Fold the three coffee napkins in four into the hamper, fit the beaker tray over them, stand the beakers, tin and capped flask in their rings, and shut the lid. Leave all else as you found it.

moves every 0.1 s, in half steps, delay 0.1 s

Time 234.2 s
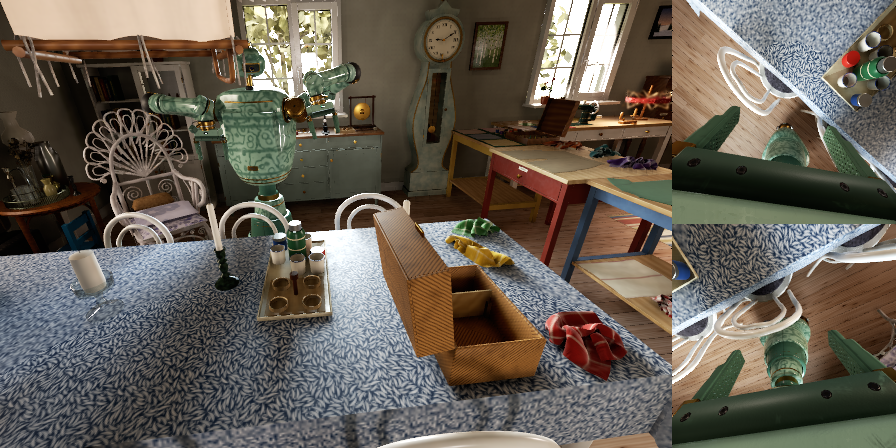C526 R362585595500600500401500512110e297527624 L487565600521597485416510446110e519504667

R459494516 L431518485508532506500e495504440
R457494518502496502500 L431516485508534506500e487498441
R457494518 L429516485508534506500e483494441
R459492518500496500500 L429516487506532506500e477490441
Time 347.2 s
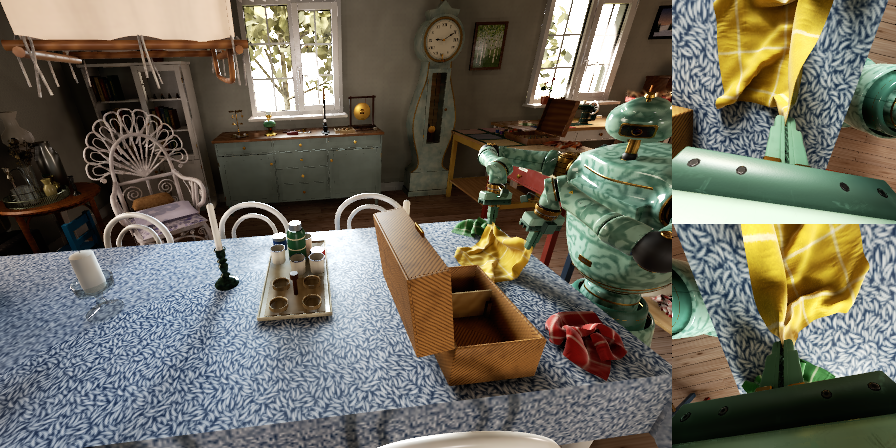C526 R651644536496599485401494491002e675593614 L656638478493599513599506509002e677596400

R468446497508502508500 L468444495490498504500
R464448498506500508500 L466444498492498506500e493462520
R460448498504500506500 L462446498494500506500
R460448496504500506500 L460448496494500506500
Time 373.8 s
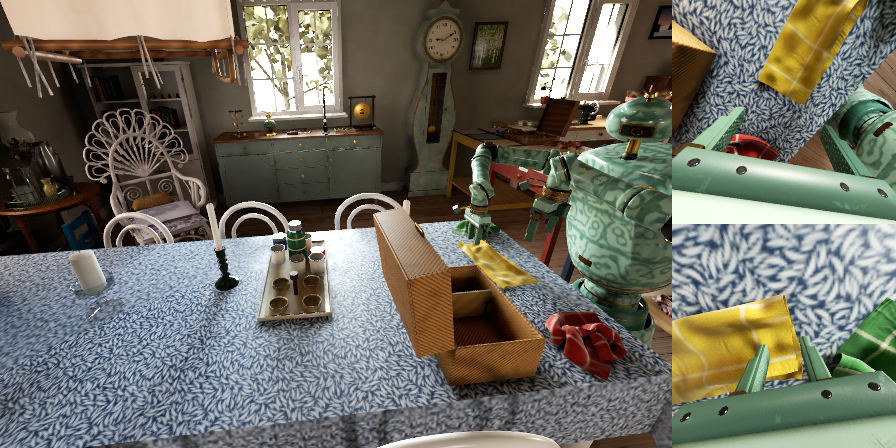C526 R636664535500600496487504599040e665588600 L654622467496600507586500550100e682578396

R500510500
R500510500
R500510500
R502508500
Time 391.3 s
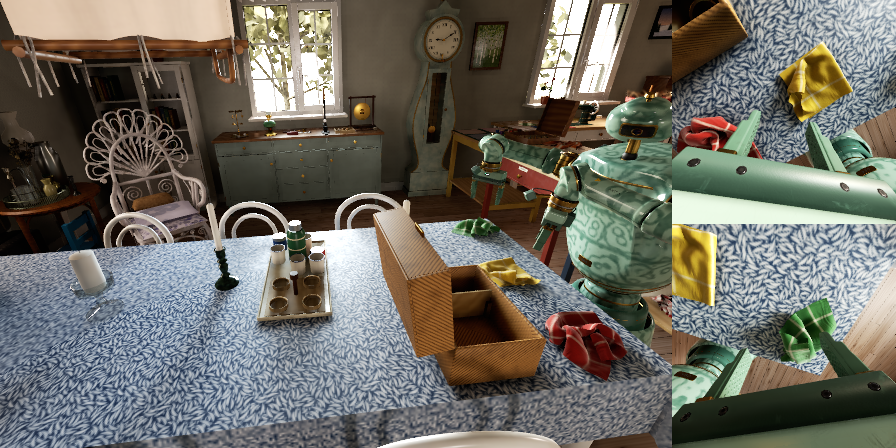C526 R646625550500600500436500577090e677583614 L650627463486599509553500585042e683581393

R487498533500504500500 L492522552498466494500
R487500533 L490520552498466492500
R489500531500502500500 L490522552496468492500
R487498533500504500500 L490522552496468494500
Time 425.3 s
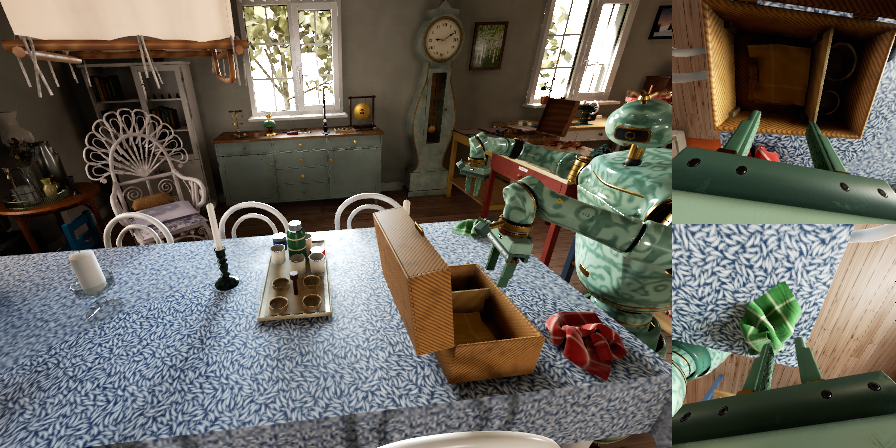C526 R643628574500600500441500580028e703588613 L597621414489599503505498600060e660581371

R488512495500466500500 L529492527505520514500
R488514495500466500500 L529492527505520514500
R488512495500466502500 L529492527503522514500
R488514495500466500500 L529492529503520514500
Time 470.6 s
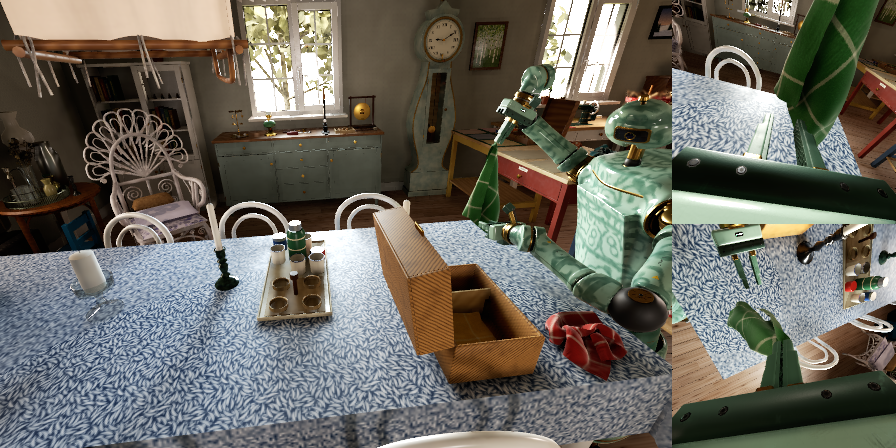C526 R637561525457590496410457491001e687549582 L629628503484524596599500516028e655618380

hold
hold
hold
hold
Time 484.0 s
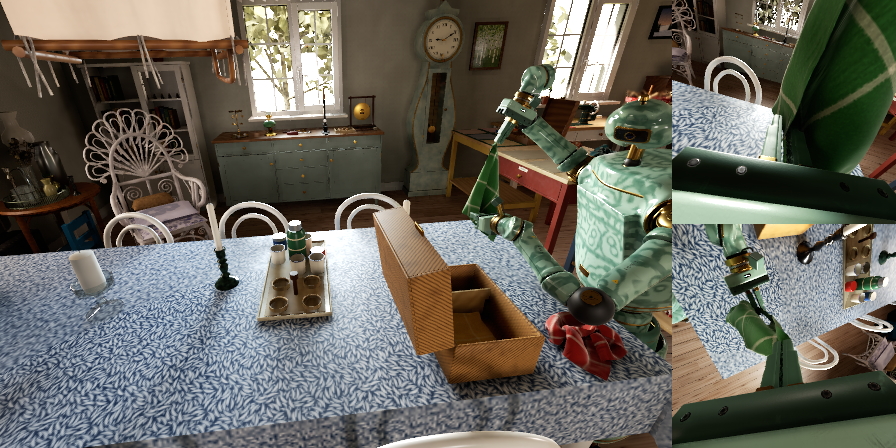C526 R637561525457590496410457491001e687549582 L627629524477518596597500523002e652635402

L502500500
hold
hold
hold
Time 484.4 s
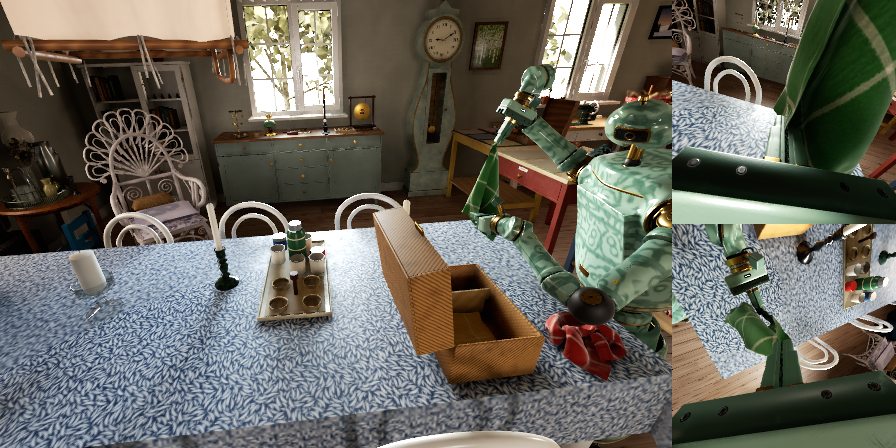C526 R637561525457590496410457491001e687549582 L627629524477518596597500523002e652635402

hold
hold
hold
hold
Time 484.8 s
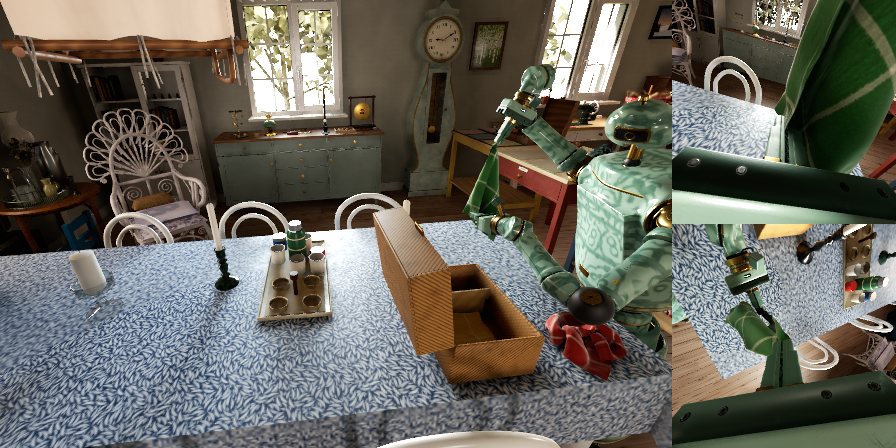C526 R637561525457590496410457491001e687549582 L627629524477518596597500523002e652635402

hold
hold
hold
hold
hold
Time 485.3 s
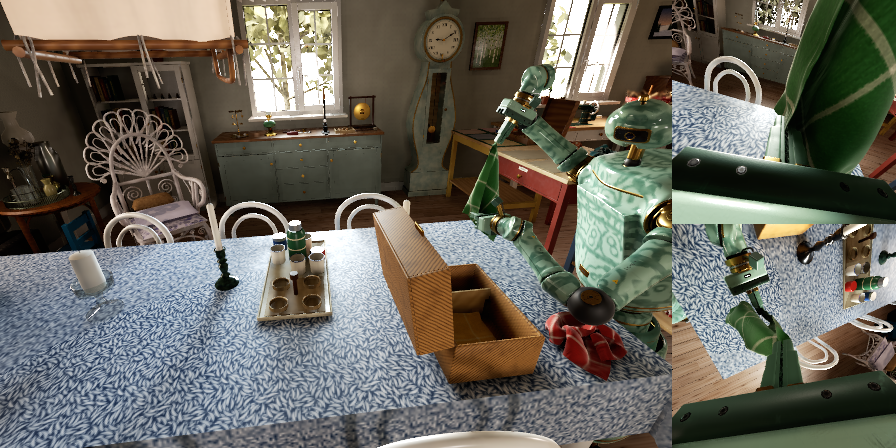C526 R637561525457590496410457491001e687549582 L627629524477518596597500523002e652635402

hold
hold
hold
hold
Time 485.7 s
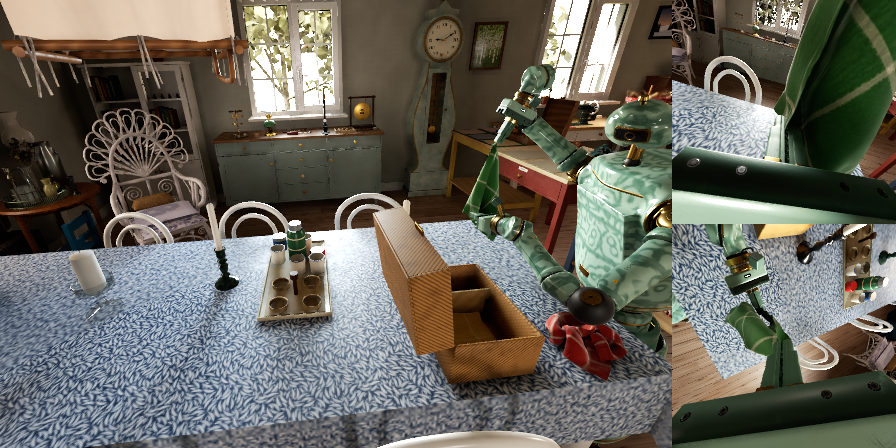C526 R637561525457590496410457491001e687549582 L627629524477518596597500523002e652635402

hold
hold
R502502508 L505494488492500500500
R505504514500502498500 L509490476484500499500
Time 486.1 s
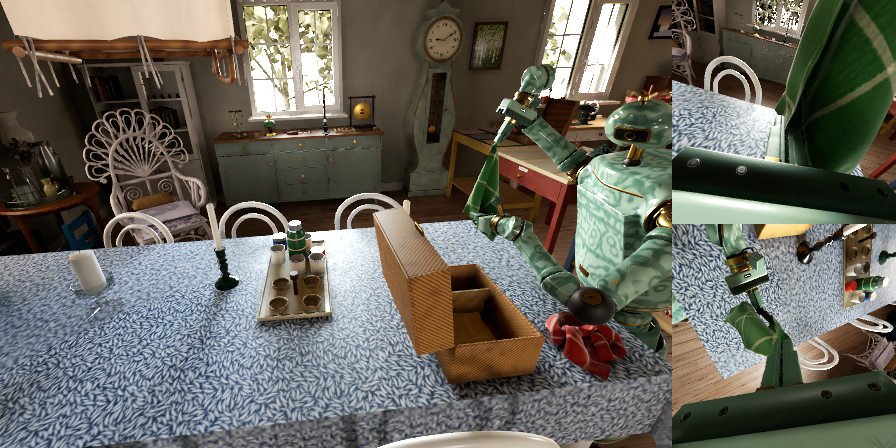C526 R637561525457590496410457491001e688549583 L627629523477520595597501523002e652634401

R505504518500502496500 L513488471482500499500
R505504516500500496500 L513490471482500499500
R505504518e498510510 L511490469480500499500
R505504518502500496500 L511488469480500499500
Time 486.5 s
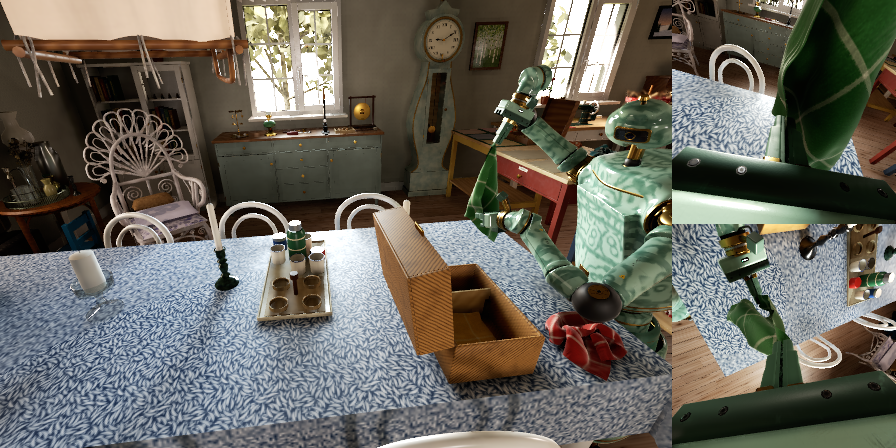C526 R638562529460591496409459492001e689550584 L629627518477531592597503523002e650628397

R503506518 L511488469482500499500
R503506516500500498500 L511488471482500499500
R505508516500500496500 L511486473480500499500
R505508514 L511484475480500499500
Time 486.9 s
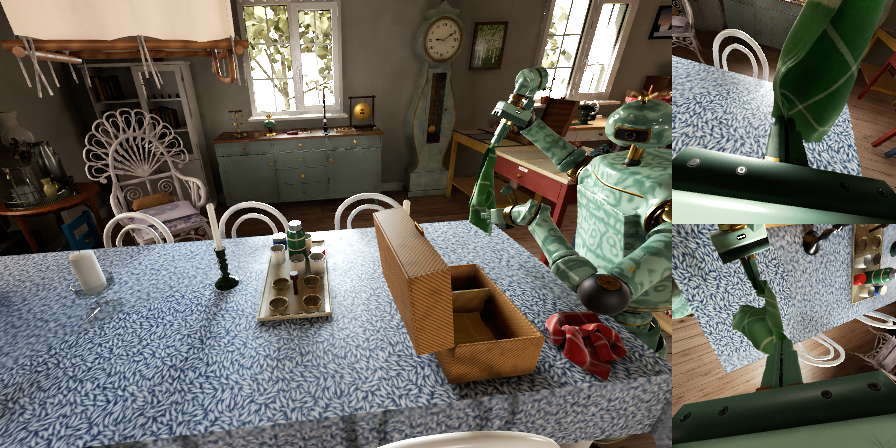C526 R638564533462592496408462492001e689552587 L632624510477545586597505523002e647616393

R505510512502500498500 L513484473482500501500
R505510512502500498500 L513484473482500501500
R505510514500500496500 L511482475480500499500
R503510514500500496500 L511482475480500499500
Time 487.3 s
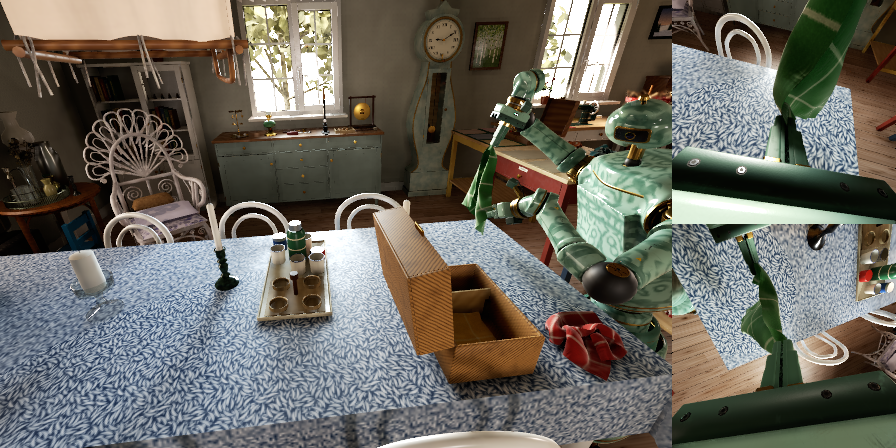C526 R639566535464593497407464491001e690554590 L634621505477557579597508522002e646607391

R503510514 L511484475480500499500
R505510512500500496500 L511484475482500499500
R504512510 L513482477482500499500
R504514510502502496500 L513480477480500499500
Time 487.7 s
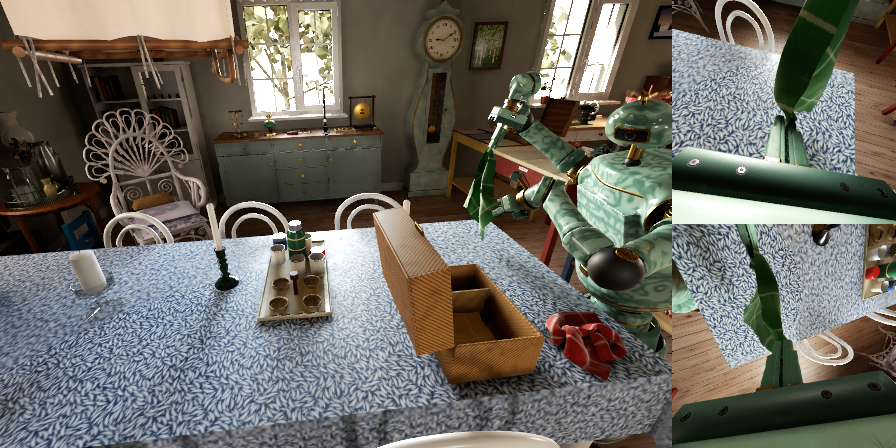C526 R639569538466594496406466491001e691555591 L636618500478566572597511521002e645600390

R504514510 L511480479480500499500
R504512508500500498500 L511480479480500499500
R504514508500500496500 L511480479482500499500
R502514508 L511480479482498499500
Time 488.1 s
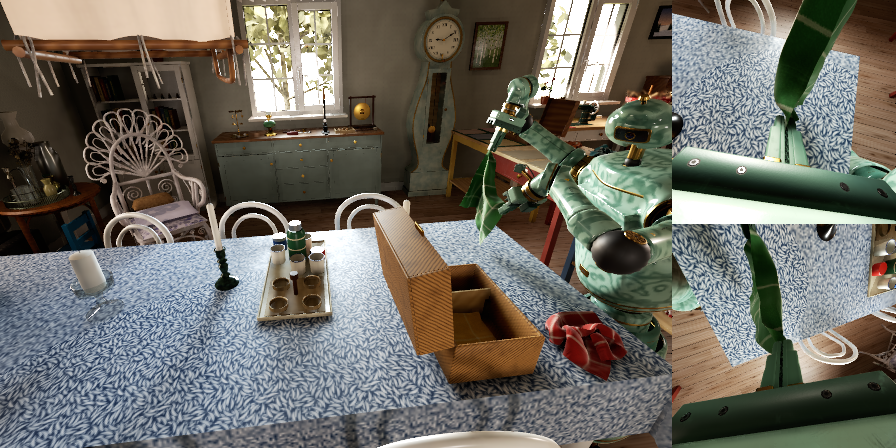C526 R640572540469595497405468492001e691557593 L638613495478577560597513519002e645587391

R502514508500500496500 L511480479480498499500
R504514508 L511480479480500501500
R504514508500500498500 L511480481482500501500
R504516506502500498500 L511478481482500499500
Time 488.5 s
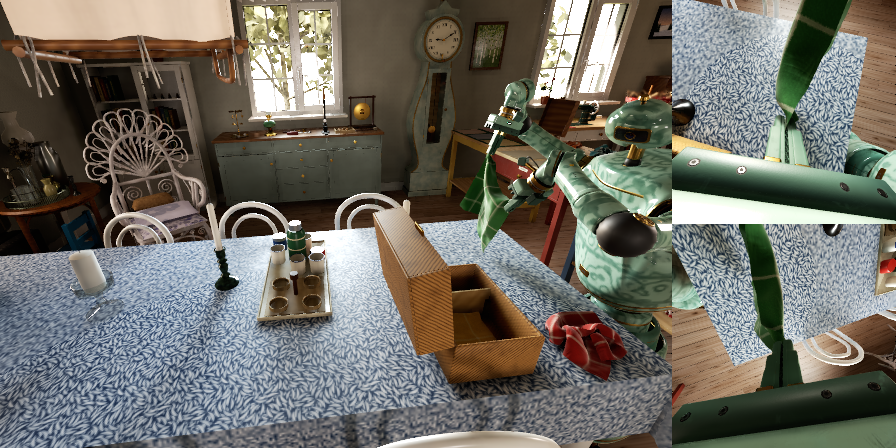C526 R640575542470595497405470492001e691558595 L640610491478584550597515518002e646580393

R504518504502500496500 L511476483480500499500
R504518504500500496500 L513476483480500499500
R504516504 L511478483480500499500
R504516504500500498500 L511478483482500499500
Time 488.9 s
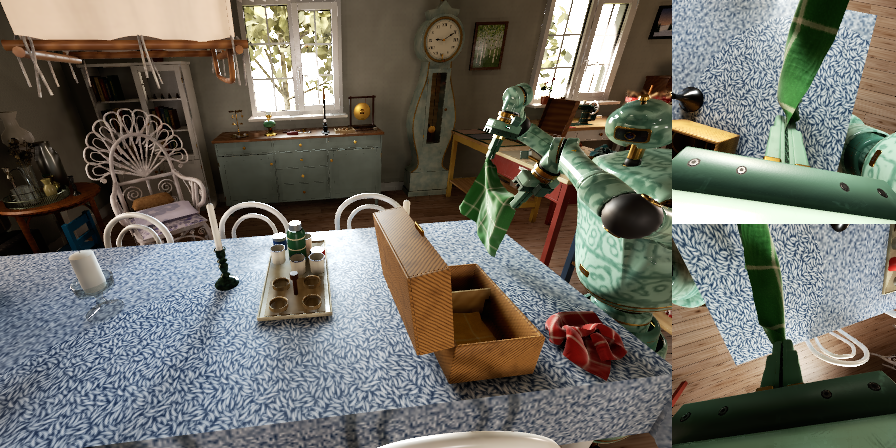C526 R641579543473596498404473491001e692560596 L642605487478590538597517516002e647571395

R504516504500500496500 L511476483482500499500
R504518504500500496500 L511476483480500501500
R504518502502500496500 L511476485480498501500
R504518500 L511476487482498499500
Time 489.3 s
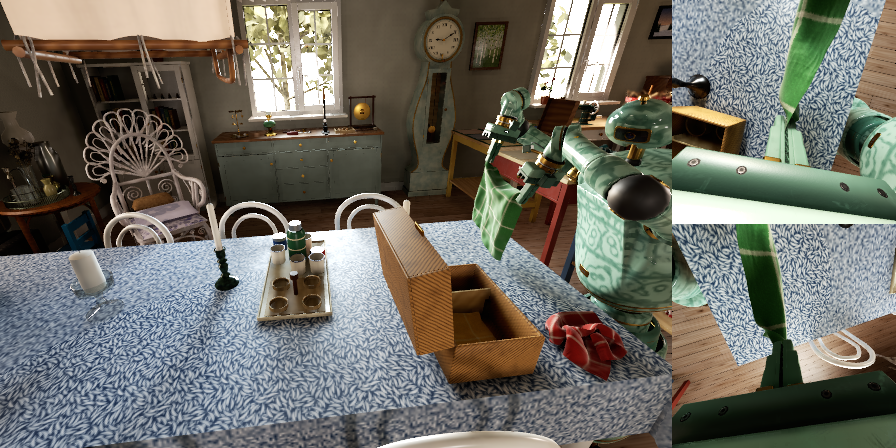C526 R642584543475597498404475491001e692563598 L644599483478595523597519513002e651560399

R504520498500500498500 L511474487482500499500
R504520498500500496500 L512474489480500499500
R504520500 L512474489480500499500
R504520498500500496500 L512474489482500501500
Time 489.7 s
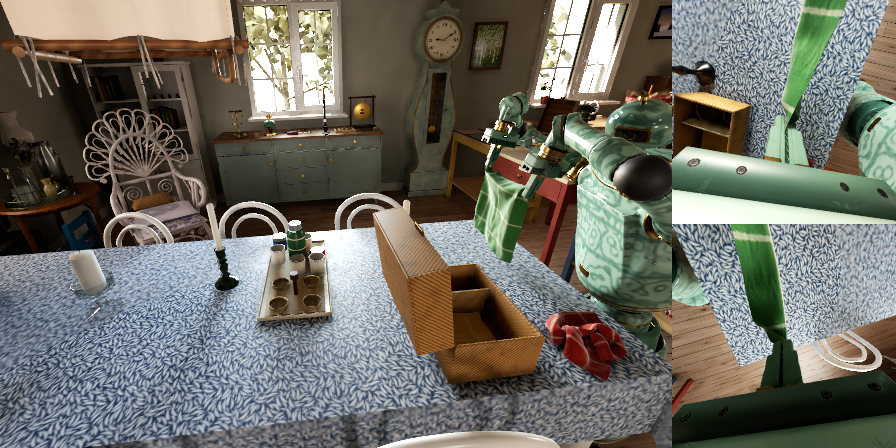C526 R642588543477597498403477491001e691565598 L646595481479597511597519511002e653553403

R504520498 L512474489482500501500
R504518498500500498500 L512476489482500499500
R502510500 L508486494
L504494498496500500500
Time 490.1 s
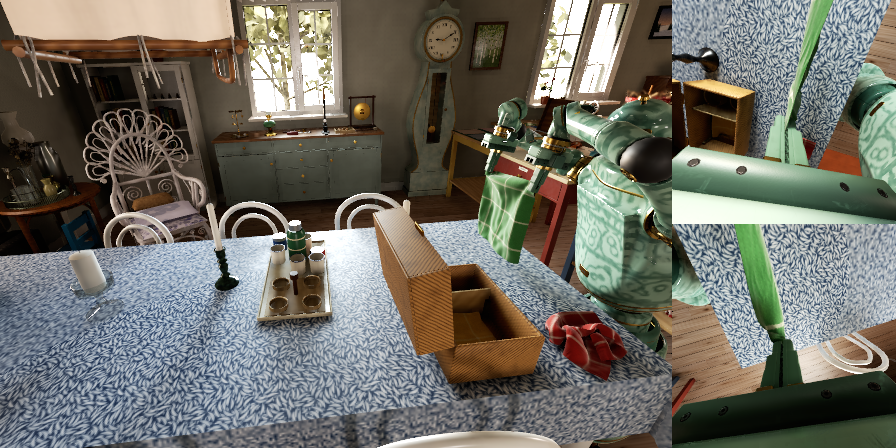C526 R643592543479598498403479491001e690567599 L648589479480598499598520509002e658545408

hold
hold
hold
hold
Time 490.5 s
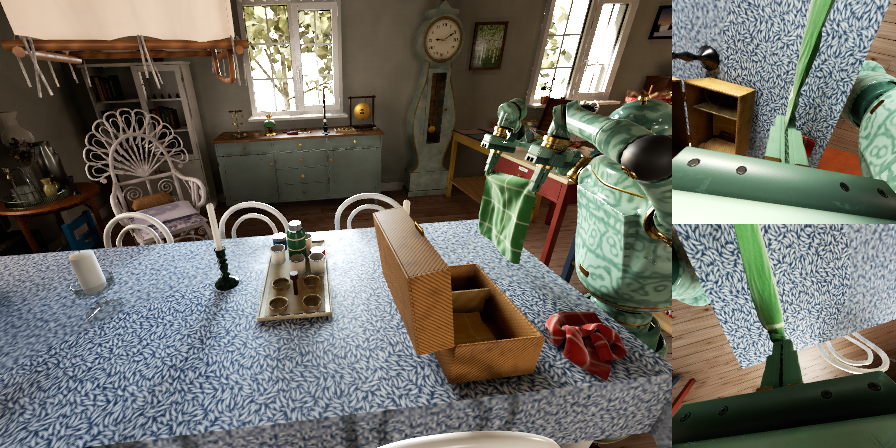C526 R642592543479598498403479491001e690567599 L648589479480598498597521508002e658545408

hold
hold
hold
hold
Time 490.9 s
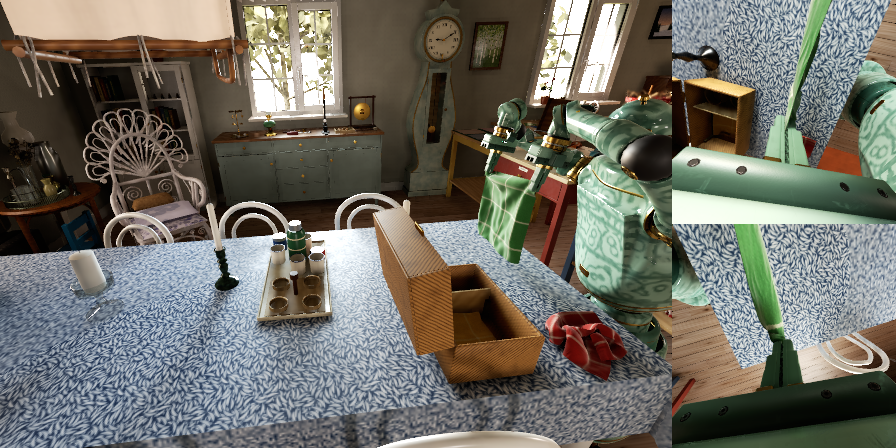C526 R642592543479598498403479491001e690567599 L648589479480598498597521508002e658545408

hold
hold
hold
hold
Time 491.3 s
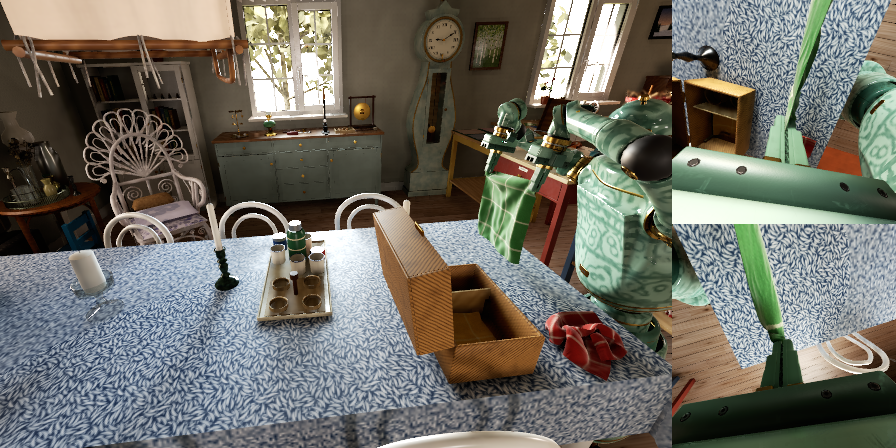C526 R642592543479598498403479491001e690567599 L648589479480598498597521508002e658545408

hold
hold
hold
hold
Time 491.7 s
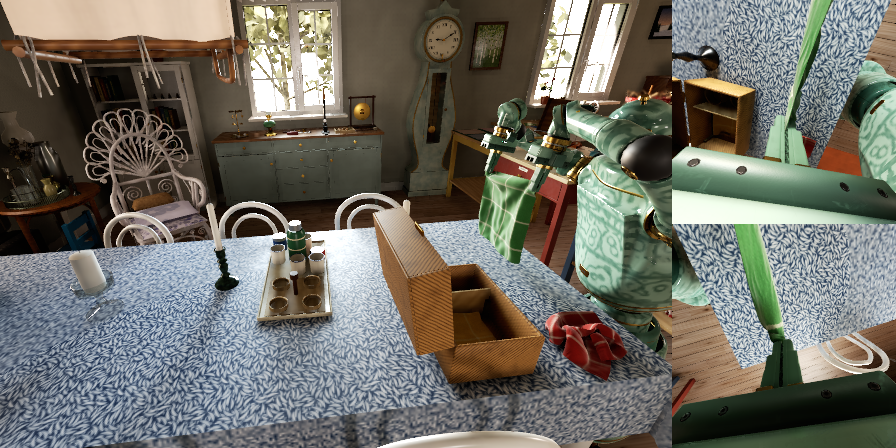C526 R642592543479598498403479491001e690567599 L648589479480598498597521509002e658545408

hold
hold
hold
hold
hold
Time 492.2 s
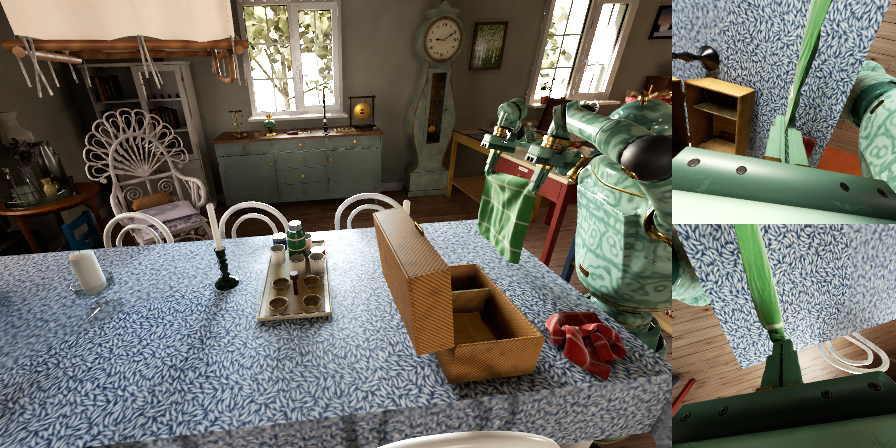C526 R642592543479598498403479491001e690567599 L648589479480598498597521509002e658545408

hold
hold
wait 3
R520506501 L518510499
R536512504502502498500 L534522500
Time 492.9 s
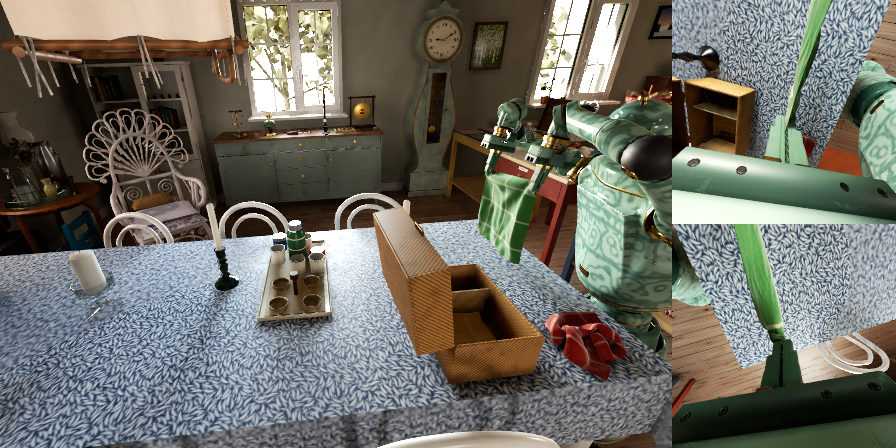C526 R644593543479598498403479491001e691567600 L649590479480598498598521508002e658545408

R544514506e519508519 L542524502
R542514506 L540524502
R532520505 L532526503500498500500
R522526501 L524528503
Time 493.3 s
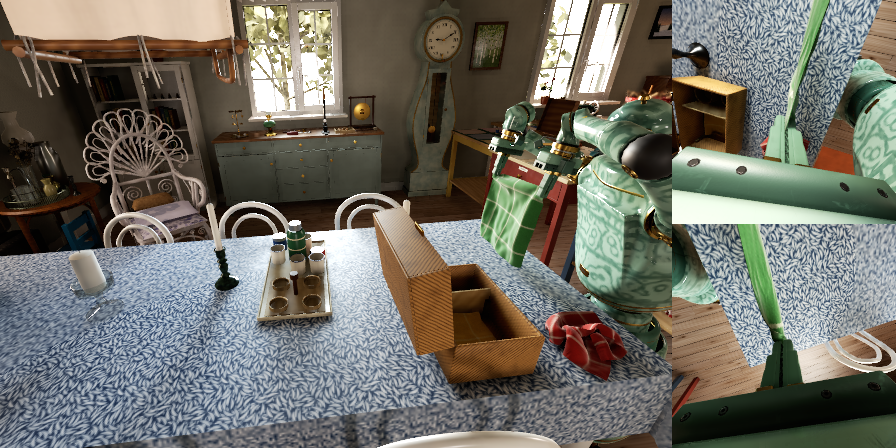C526 R651596544479598499403479492001e694569603 L657595479479598498597521509002e659544408

R518528501 L518528501
R516528501 L514528501
R500528500500500496500 L500530500500502498500
R484530497500500494500 L484532499500500494500
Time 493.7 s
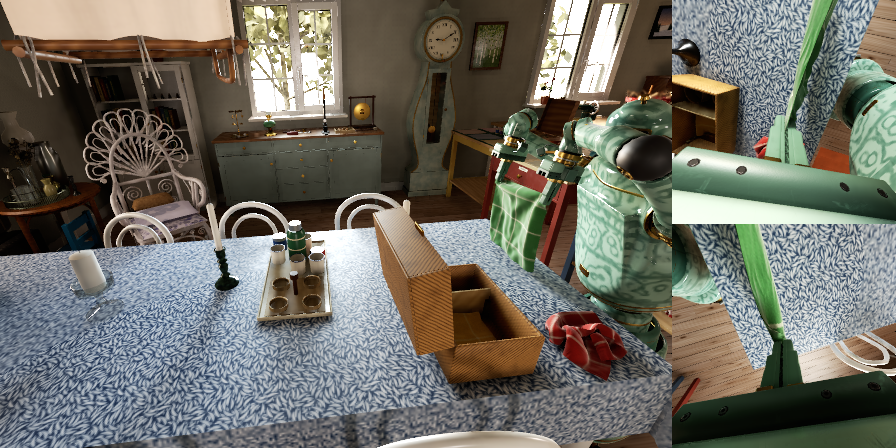C526 R655602544480598499402480492001e696572605 L660601480479598498597521509002e658545410

R474534495502498494500 L472534495502500494500
R474532497502500494500 L472534495502500494500
R476530497500500494500 L474532497502500494500
R474532497500500494500 L474532497500500494500
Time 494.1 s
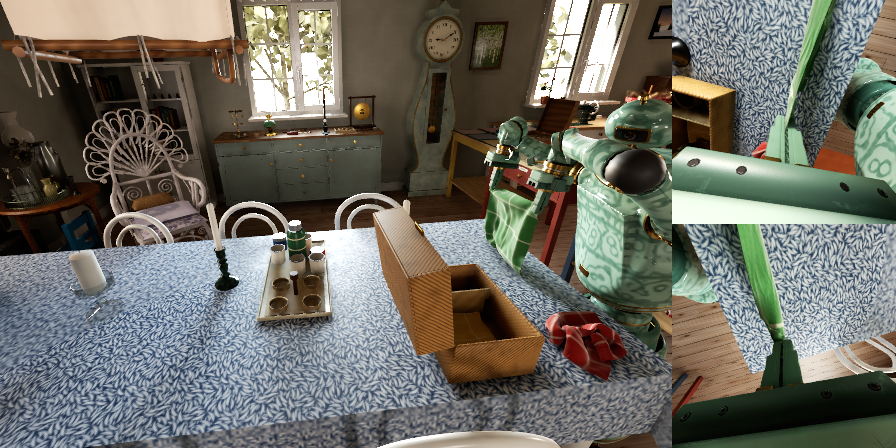C526 R649609544485599499402485491001e692576604 L655609479484599498598516509002e653552408

R472532497500500494500 L472532497500500494500
R470530495502500494500 L470532497502500494500
R470530495502500494500 L470532495502500494500
R470532495502500494500 L468530495502500494500
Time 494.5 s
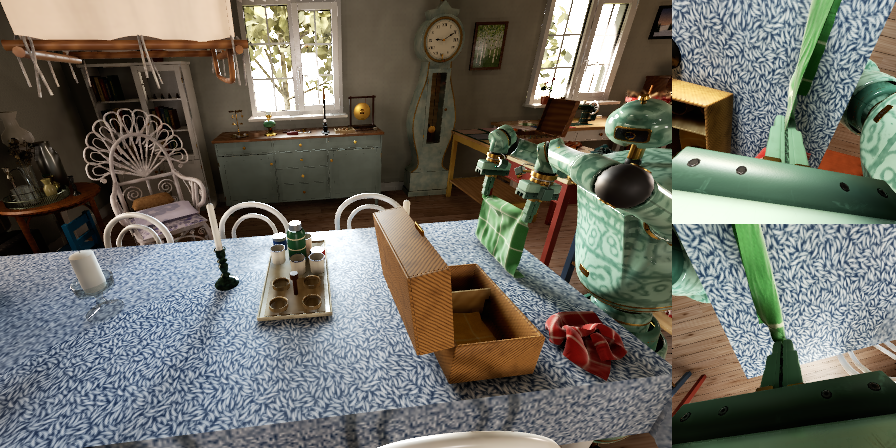C526 R642617543491600500401491491001e686581600 L648617478490599499599510509002e648561407

R470532497500500492500 L468530495502500494500
R468530497500500492500e488512493 L470530497500500494500e484540495
R468530495500500494500e477526481 L470530497500500494500
R470530495502500494500e475532479 L468530497502500492500
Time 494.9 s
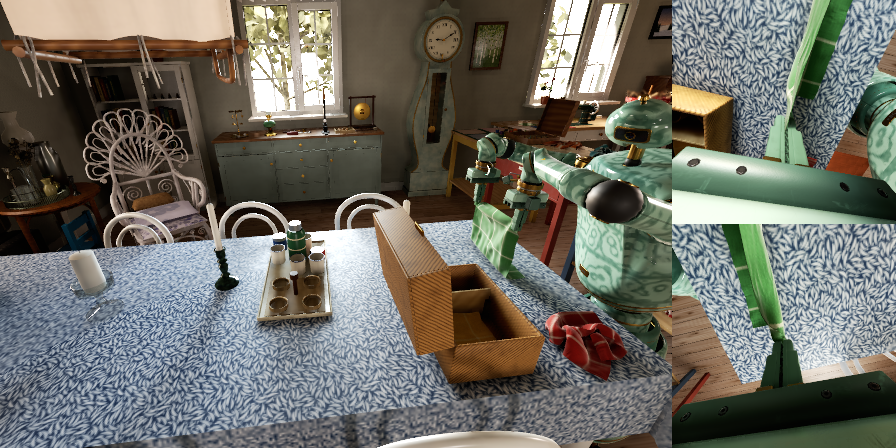C526 R636623543496600500400496491001e683584598 L641623478494600499599506509002e645567406

R470532495502500494500 L468532495502500492500
R470530497502500494500 L470532495502500494500
R470526497 L470528495
R470526495 L470524497500500500500
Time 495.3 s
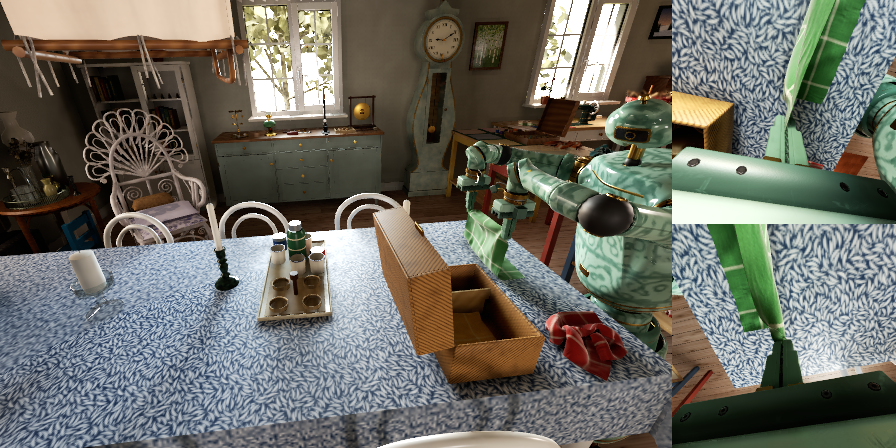C526 R629630542501600501400501491001e677589593 L634630477500600500600500509002e643575405

R470524495 L472524497
R472524497 L472524497
R472524497 L470524495
R472524495 L470524497
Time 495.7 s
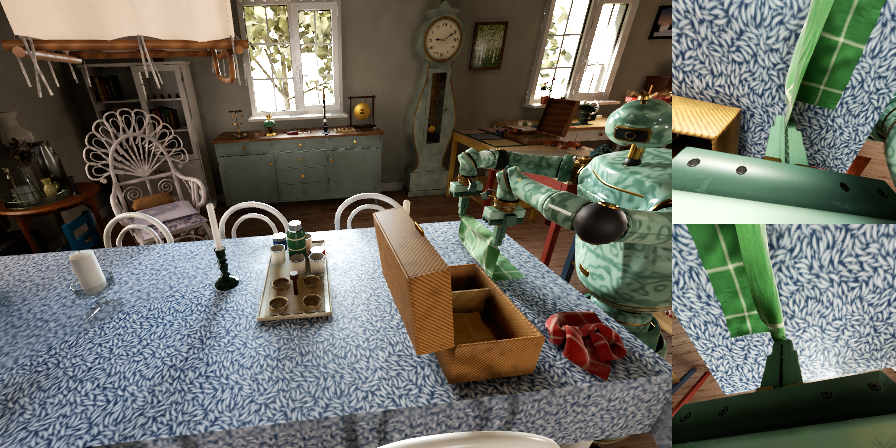C526 R622636541501600501400501491001e674594589 L628636476500600500600500509002e642580405

R470524495 L470524497
R470524497 L470524497
R470524497 L472524495
R472524495 L472524497
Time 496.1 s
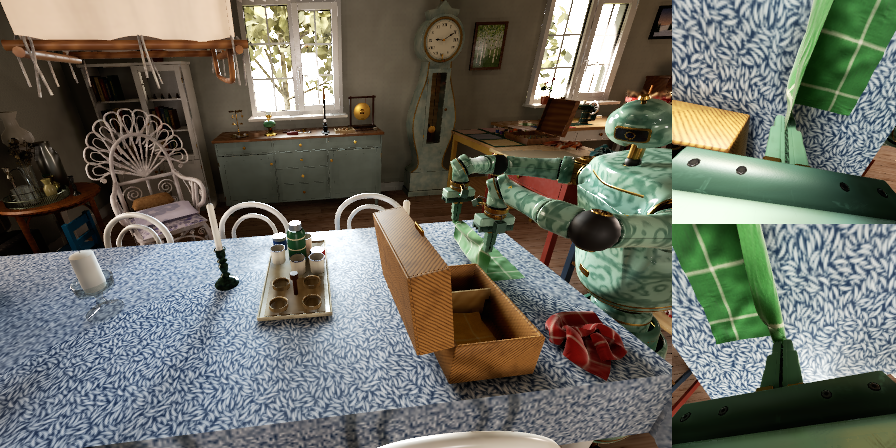C526 R615642541501600501400501491001e670599584 L620642476500600500600500509002e640586406

R472524495 L470524497
R474522497 L472522497
R484514499 L484514497
hold
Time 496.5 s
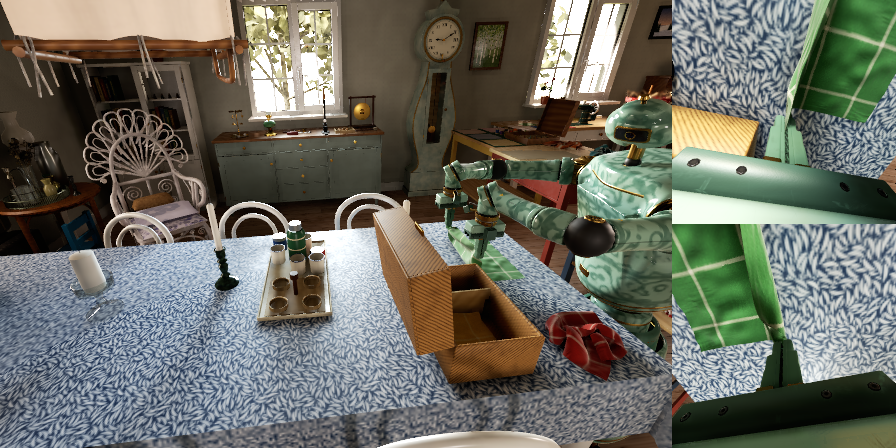C526 R609646540501600501400501491001e668602580 L615647475500600500600500509002e640589407

hold
hold
hold
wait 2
R510496502498500504500 L512496501500500502500
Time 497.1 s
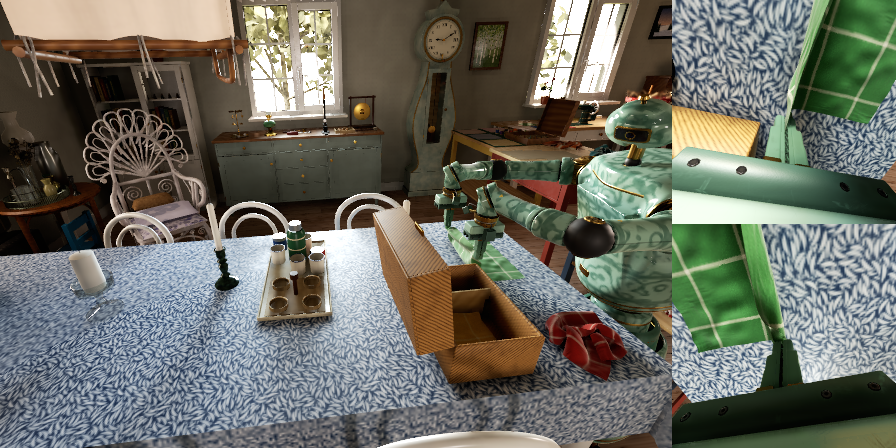C526 R609647540501600501400501491001e668602579 L615647475500600500600500509002e640589407

R520494503498500506500 L522494503500500504500
R524494505498502506500 L528492505498500506500
R524494505498500506500 L528492505498500506500
R524494503498500506500 L528494505500500504500
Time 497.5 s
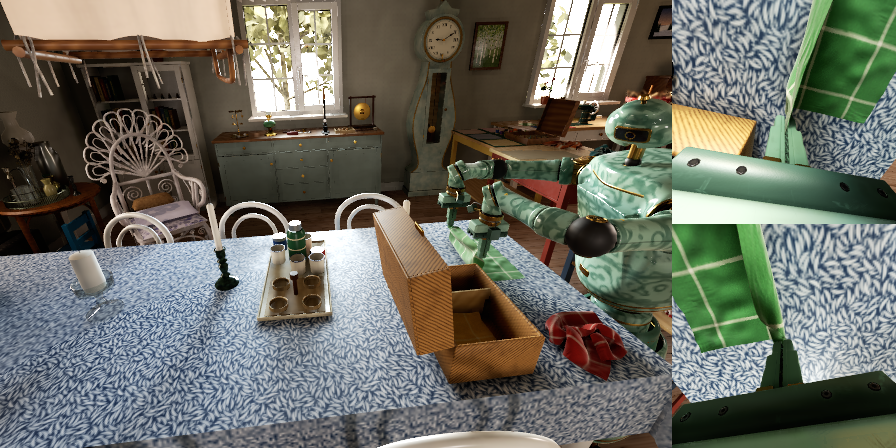C526 R612646541497600500400497491001e671602584 L618646476497600500599503509002e640588406

R526494503498500506500 L526494505500500504500
R526498503500500506500 L528496503498500506500
R528504505500500506500 L530502505498500506500
R528506505498500506500 L530504505500500506500
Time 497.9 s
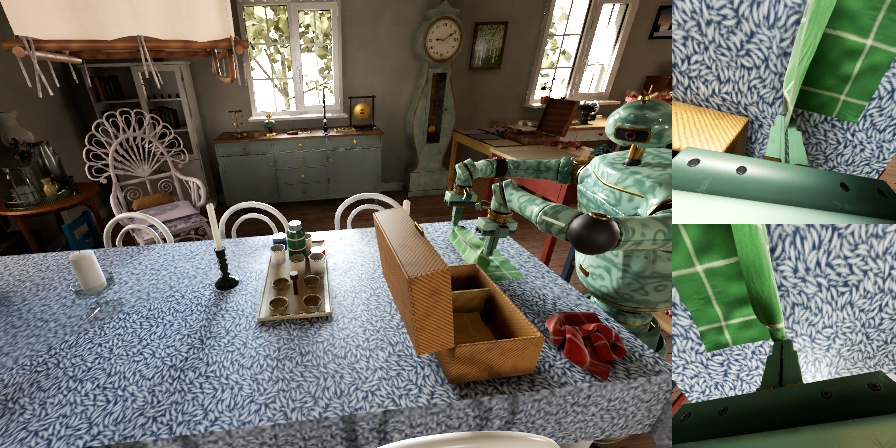C526 R618645541491600499401491491001e676603591 L625645477492600499599508509002e641586406

R528506503498500506500 L528504505500502506500
R528506503498500506500 L530504503498500506500
R528506503500500506500 L530506503498500506500
R528506505500500506500 L530504505500500508500
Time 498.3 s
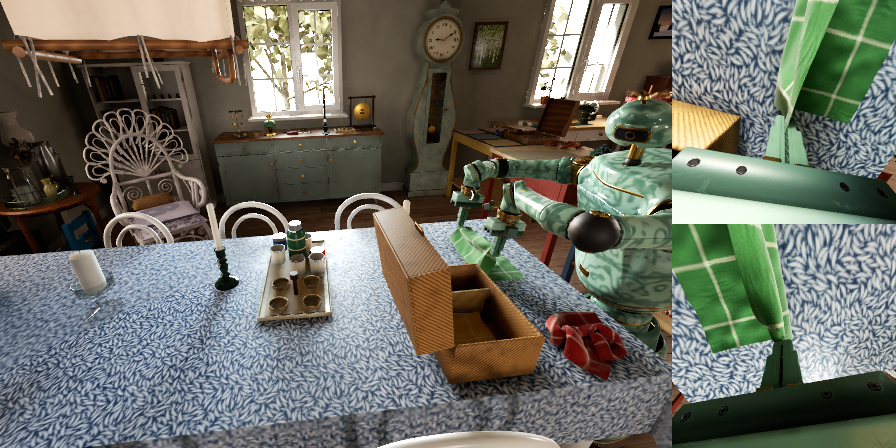C526 R624647542486599498401486491001e680605596 L631646477487599498599513509002e641585406

R528506503498500506500e521516519 L528506505500500508500
R526510503498500506500 L528510503498500506500
R524514503500500506500 L526514503498500504500
R524516501500500506500 L526516503500500506500
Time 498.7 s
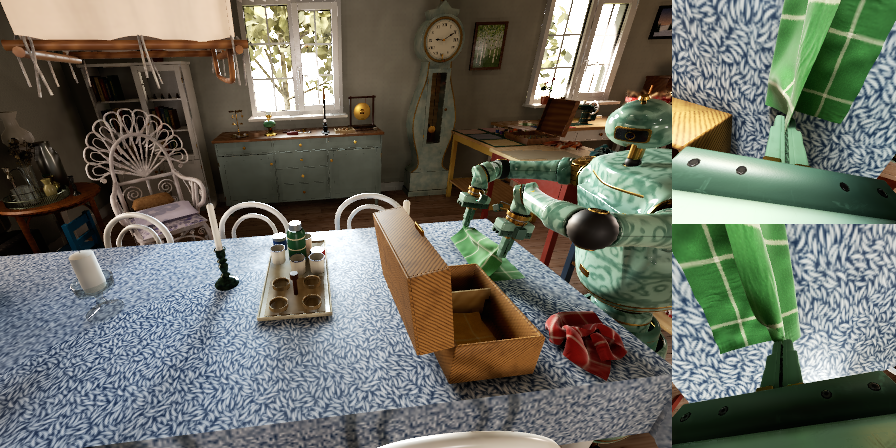C526 R630649543481598498402481491001e685608600 L637648478482598498598518509002e640584408

R524516501498500504500 L526516503500500506500
R524514503498500504500 L526516503498500506500
R524516503500500506500 L526516503498500506500
R524516501500500506500 L526516503500502506500
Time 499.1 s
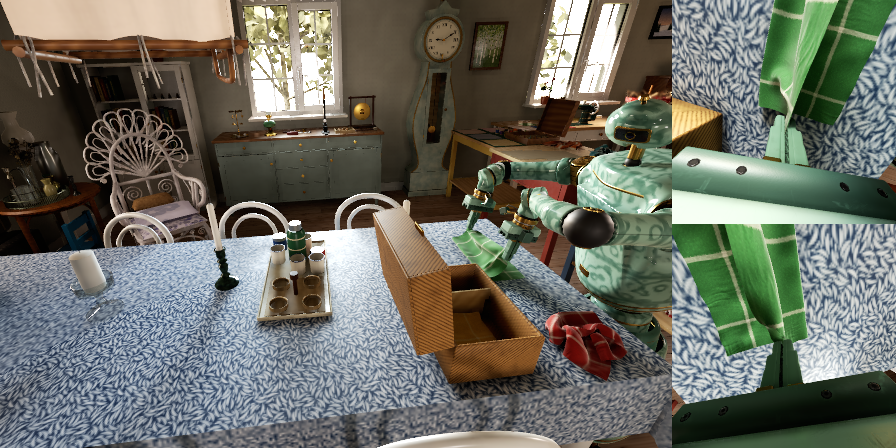C526 R635653543477597498403477492001e689611603 L642652479477597498597523509002e640585411

R524516501500500504500 L524516503500502504500
R520516501498500504500 L522518503500500504500
R518516503498500504500 L518518501500500504500
R516516503500500504500 L516518501500500504500
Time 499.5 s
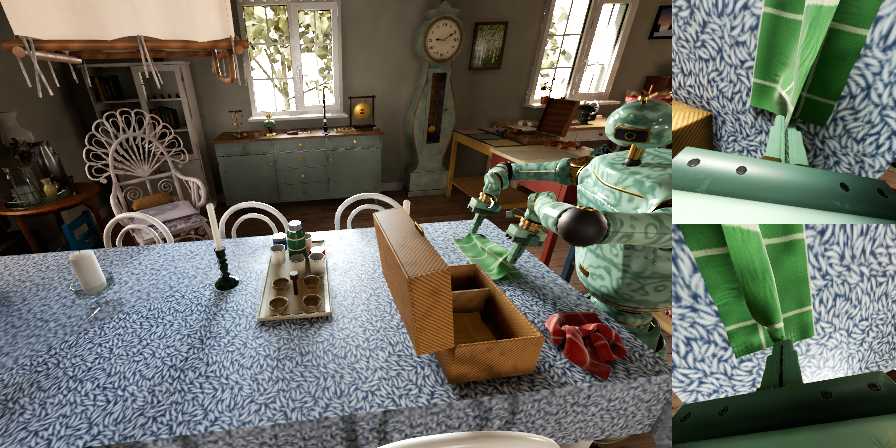C526 R639656544473596497404473492001e694614605 L647656479474597498596526509002e639586414

R516516499500500504500 L516518501498500504500
R514516501 L516518501498500504500e497514516
R516516501500500504500 L516518501500500504500
R516516499 L518518501500500504500
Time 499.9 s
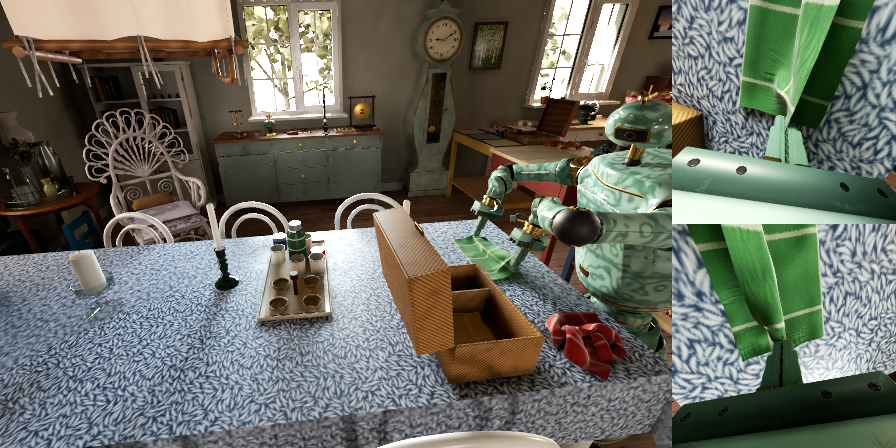C526 R642660544471596497405471492001e697616606 L650660480471596497595529509002e638589417

R514514499498500504500 L516516501
R508508502 L510510502500500502500
hold
hold
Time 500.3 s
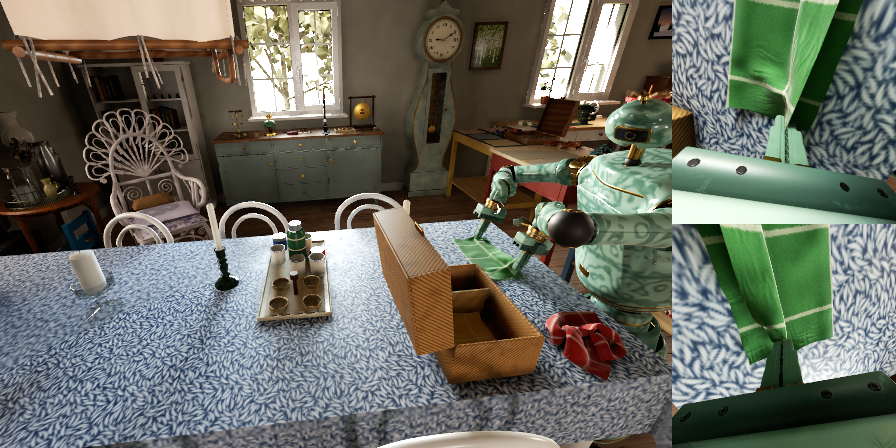C526 R645663544469595497405469492001e699617607 L653663480470595497595530509002e638590419

hold
hold
R506504500 L504504500500500502500
R510510500502500502500 L508510500
R512512499502500504500 L510512500498500504500
